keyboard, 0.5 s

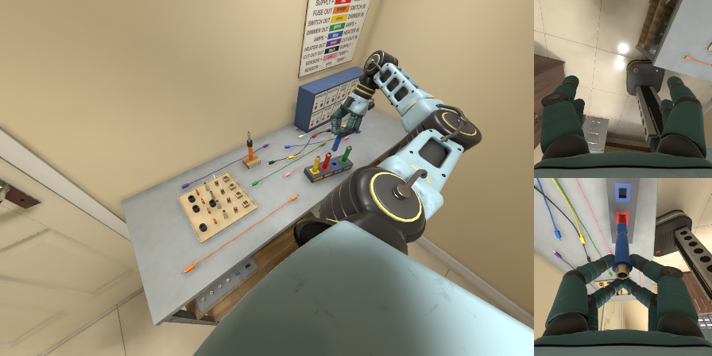R 266 394 561, -32 93 -16, 43 0 -91, 14, tips 19 -16 130, 19 14 131, -19 6 128, -19 -6 128. L -433 291 -78, 0 100 0, 62 0 78, 112, tips 19 66 131, 19 -66 131, -19 -66 131, -19 66 131. Base. Head -52 50. Camera 619, 0 76 65, 100 0 0

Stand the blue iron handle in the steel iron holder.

R> d17 f60 w8 x14
